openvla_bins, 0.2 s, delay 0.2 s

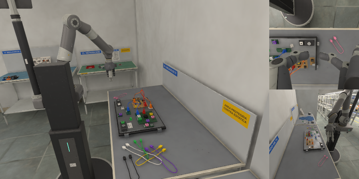R -222 -91 1580, 6 93 36, -13 -35 93, 26, tips 0 -26 158, 30 122 159, 0 23 160, -30 124 158. Base. Camera 739, -6 -93 -36

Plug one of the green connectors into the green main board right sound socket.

128 128 128 128 128 128 43 128 128 128 128 128 128 128 128 128 128 128 128 116 128 128
